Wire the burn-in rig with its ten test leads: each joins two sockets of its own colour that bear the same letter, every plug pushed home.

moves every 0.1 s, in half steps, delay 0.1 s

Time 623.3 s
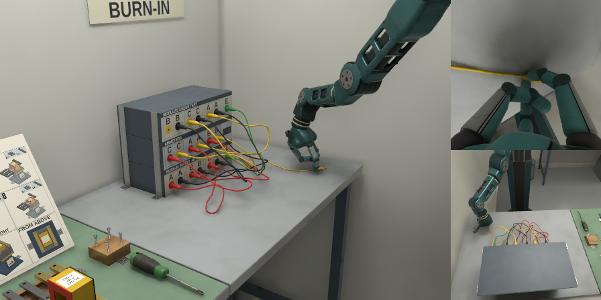C520 R575650607537593494592462486019t500530606i511506650m491505649e592563552

R501472497
R501482497
hold
hold
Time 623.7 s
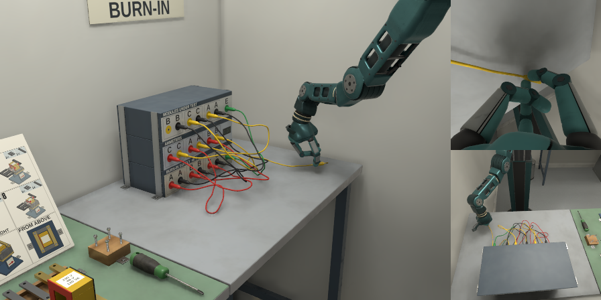C520 R575645607537593494592463485019t500530606i511506650m491505649e593565550

hold
hold
hold
R508504480502494504500
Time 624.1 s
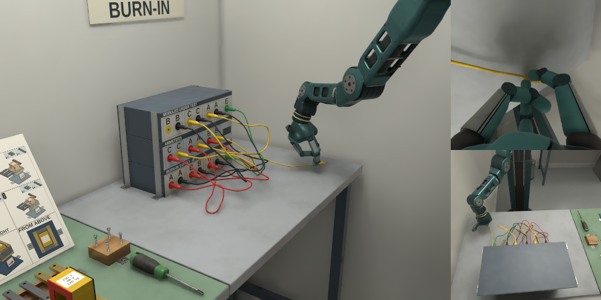C520 R575645607537593494592463485019t500529606i511506650m491505649e593565550

R516510461501488506500
R517516458500492504500
R512518471
R506518486
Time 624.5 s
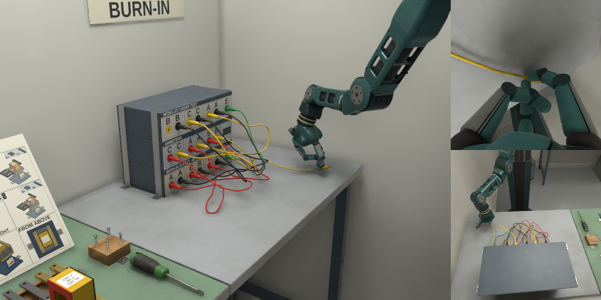C520 R577647601534594496593465490019t500530606i511506650m491505649e597571541

R503514496
hold
hold
R500500500
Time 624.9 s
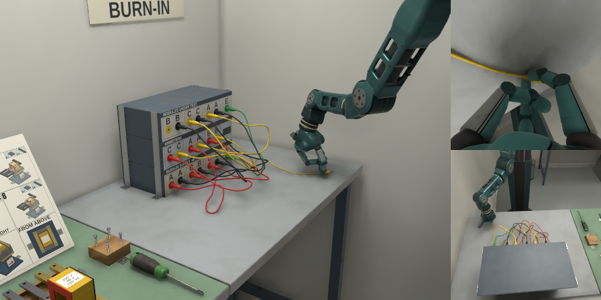C520 R578650599534594496593465490019t500530606i511506650m491505649e598572540

hold
Ri496498497m505497495
Ri511506499m489506499
Ri511506498m489506498
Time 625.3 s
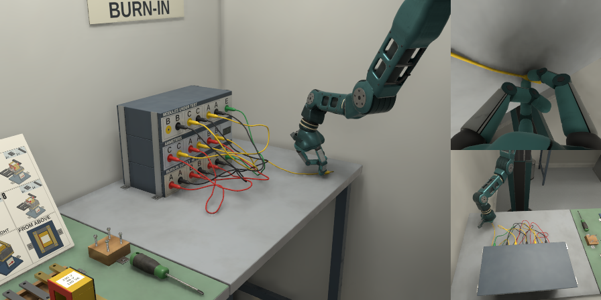C520 R578650599534594496593465490019t500530606i511506651m491505649e598572540

Ri511506498m489506498
Ri503502501m494503502
Ri498499503m500500504
Ri496498504m503498504
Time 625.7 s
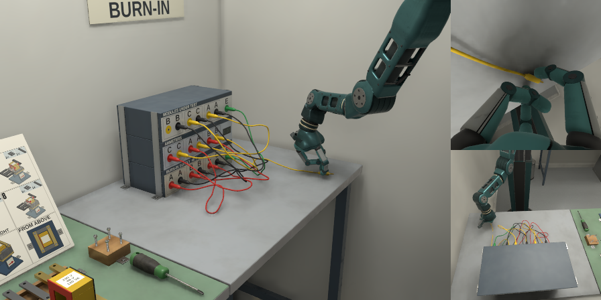C520 R578650599534594496593465490036t500530606i522513649m480512647e598572540

Rm504498503
Ri497498501
Ri498499500
hold
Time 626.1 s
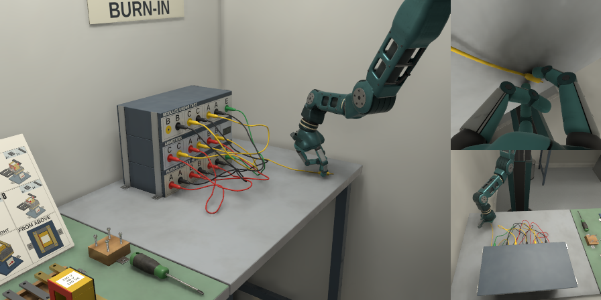C520 R578650599534594496593465490030t500530606i518510653m482510652e598572540

hold
R499500503498504487500
R496500506495510473500
R495502507496512470500
R496504504498510474500
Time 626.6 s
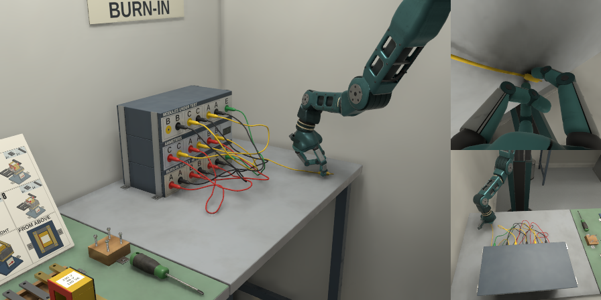C520 R578649600543590493589456488030t500529606i517510652m483510652e594569544

R498504501499504485500
hold
R503500496500500500500
hold
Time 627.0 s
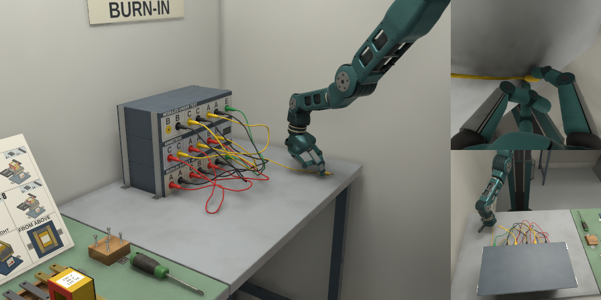C520 R578650600554584490582445484030t500530606i517510652m483510652e588563550

hold
hold
hold
hold
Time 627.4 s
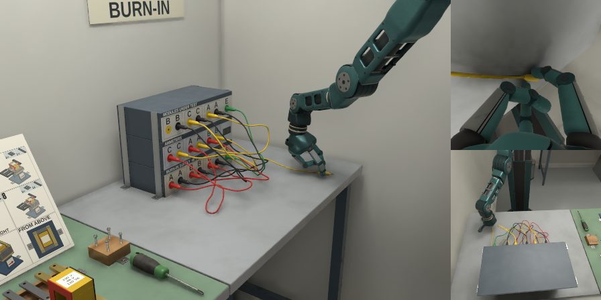C520 R578650600553584490582446484030t500530606i517510652m483510652e589563549

R500500500500502500500
R498500501
hold
hold
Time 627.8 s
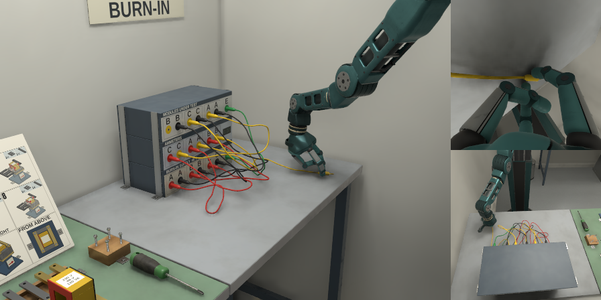C520 R578650600553584490582446484030t500530606i517510652m483510652e588563550

hold
hold
hold
Ri482490493m518490493
Ri478487486m522487486
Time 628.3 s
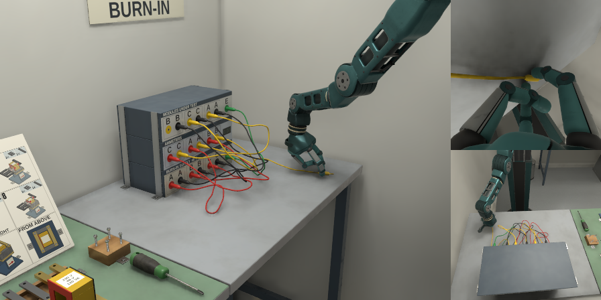C520 R578650600553584490582446484030t500530606i517510652m483510652e588563550

Ri479488485m521488485
R500502500i479488484m521488484
hold
hold
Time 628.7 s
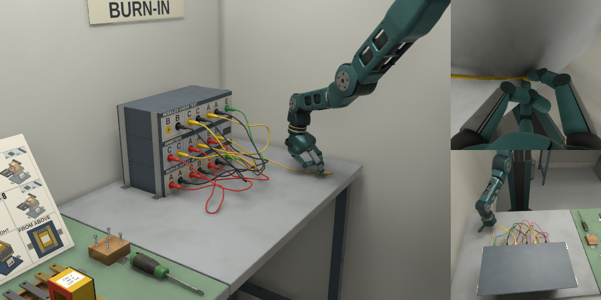C520 R578650600553584490582446484019t500529606i510506650m489506650e588563550

hold
hold
hold
R500504500
R500506500
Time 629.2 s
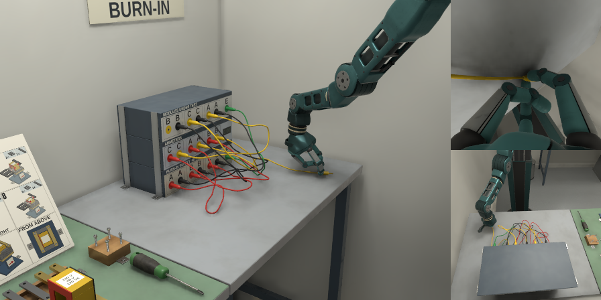C520 R578650600553584490582446484019t500530606i510506650m489506650e588563550

hold
hold
R500500500
R500494500
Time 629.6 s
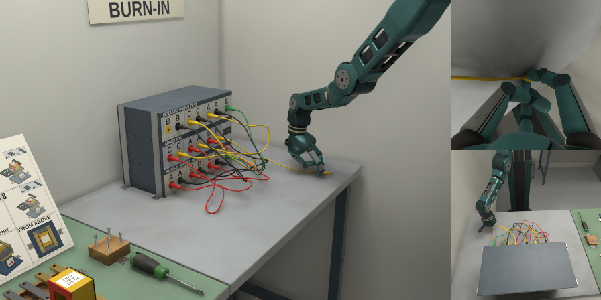C520 R578650600554584490582446484019t500530606i510506650m489506650e588562551

R500486500
R502478499500496500500
R504466494500478500500
R503456492500460500500
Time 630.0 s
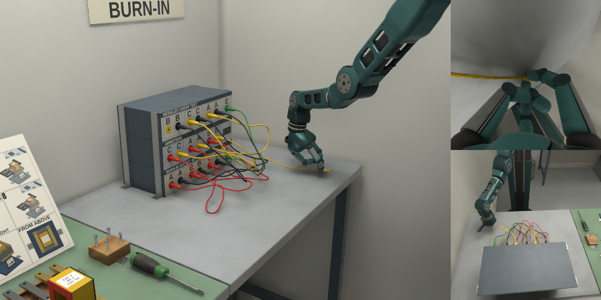C520 R578648600553584491583446485019t500529606i510506650m489506650e589565548

R503456492499452498500
R501462497499450498500
R498468501499448498500
R496474504500450496500
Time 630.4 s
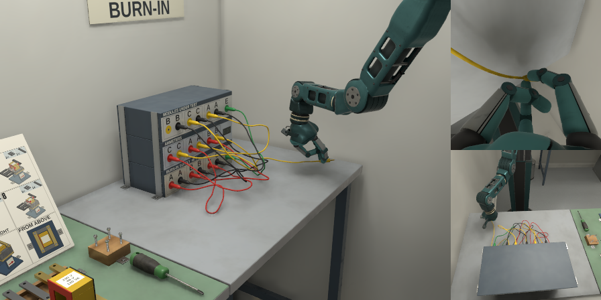C520 R579638599554584509583446513019t500530606i510506650m489506650e593572539

R495478507500452496500
R495480507501452497500
R494478505501450497500
R493478504503450496500
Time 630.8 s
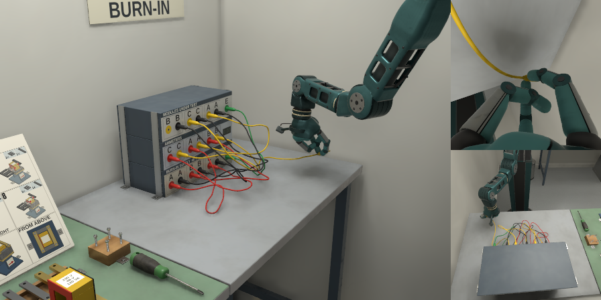C520 R577633601548583529571444542019t500530606i510506650m489506650e594574534

R493478504503452496500
R493478504503452496500
R491476509504450496500
R491476509506448495500
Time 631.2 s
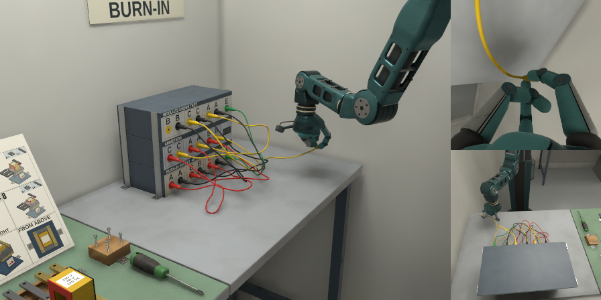C520 R575628603535581547549441564019t500530606i510506650m490506650e596576530

R489476510507450496500
R489478510507452496500
R490478512507452496500
R489478514508452498500
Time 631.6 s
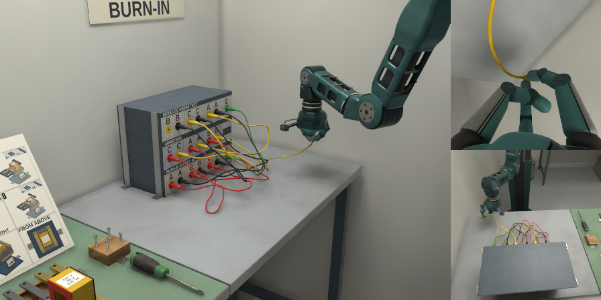C520 R573623605516578561520437575019t500530606i510506650m490506650e598578527

R489478514509452500500
R487478515509452500500
R486476516509450500500
R484474517510450502500
